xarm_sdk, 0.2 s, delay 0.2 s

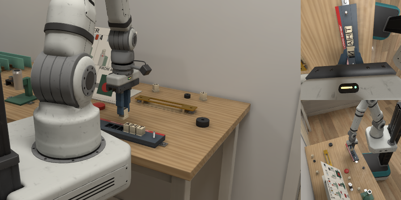R 356 151 87, 0 -1 -100, -97 -23 0, 21. Base. Camera -341 -649 513, 67 66 -35, 70 -71 2
arm.set_servo_cartesian([356.4, 151.3, 87.0, 179.8, -0.3, -76.5])
arm.set_gripper_position(161)
base.move(0.0, 0.0, 0.0)

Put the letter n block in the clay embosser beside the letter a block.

arm.set_servo_cartesian([354.5, 159.4, 57.1, 179.9, 0.1, -75.0])
arm.set_gripper_position(0)
